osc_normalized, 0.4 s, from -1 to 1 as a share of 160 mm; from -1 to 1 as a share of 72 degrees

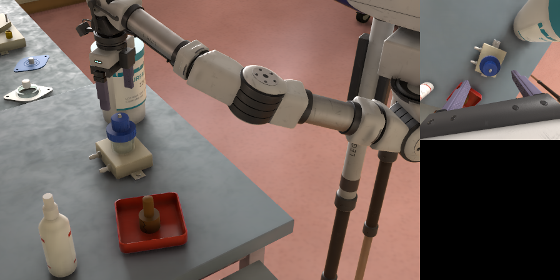R 527 -574 189, 0 0 -100, -97 -24 0, 92. Camera 1265 249 845, -64 -49 -59, -61 79 0

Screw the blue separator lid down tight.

done
